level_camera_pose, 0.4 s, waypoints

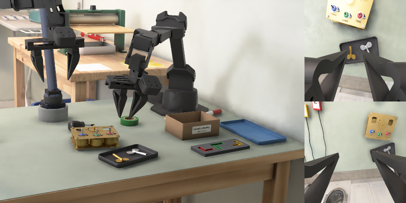R -245 287 1327, 2 100 2, 89 -3 45, 66. L -56 386 1337, -19 98 8, 87 13 47, 30. Camera 1248, 1 25 97, 100 -4 0
R439572582502600502589497545066 L486596584481598508587513547030

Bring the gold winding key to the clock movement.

L485617575465593510580525554030
